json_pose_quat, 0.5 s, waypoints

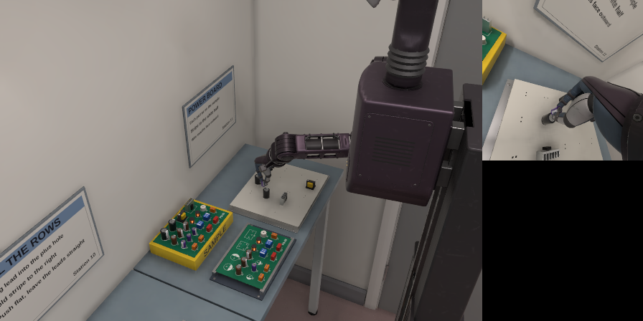R 400 -302 888, 0 -1 -100, 79 -62 0, 3, tips 12 27 104, 13 48 106, 6 38 53, -9 35 47, -18 35 43. Base. Camera 63 790 1792, 28 -76 -59, -94 -33 -3
{"arm": {"position": [0.400, -0.302, 0.888], "rotation": [0.002, 0.899, 0.438, -0.003], "gripper": 0.003, "thumb": [0.012, 0.027, 0.104], "index": [0.013, 0.048, 0.106], "middle": [0.006, 0.038, 0.053], "ring": [-0.009, 0.035, 0.047], "little": [-0.018, 0.035, 0.043]}, "base": [0.000, 0.000, 0.000]}

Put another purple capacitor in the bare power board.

{"arm": {"position": [0.354, -0.121, 0.888], "rotation": [0.002, 0.715, 0.699, -0.002], "gripper": 0.000, "thumb": [0.013, 0.040, 0.101], "index": [0.015, 0.036, 0.101], "little": [-0.018, 0.034, 0.043]}}
